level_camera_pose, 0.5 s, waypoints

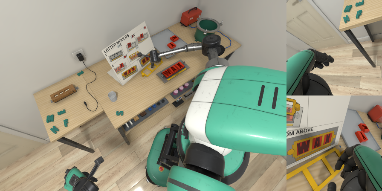R 69 842 745, -1 100 2, 23 -1 97, 16, tips 17 25 106, 17 68 108, 6 44 74, -10 40 66, -22 39 59. L -284 742 -12, 0 100 0, 93 0 -37, 96, tips 15 12 123, 21 -106 124, 4 -106 125, -13 -107 122, -28 -104 102. Base. Camera 1713, -1 88 48, 100 1 0
R517710436499600502523499597016t500500500i500500500m500500500r500500500l500500500 L429685247500600500593500463096t500500500i500500500m500500500r500500500l500500500 B500500500

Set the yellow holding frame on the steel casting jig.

R511718437501600500560500580013t500501500i500499500r500500501
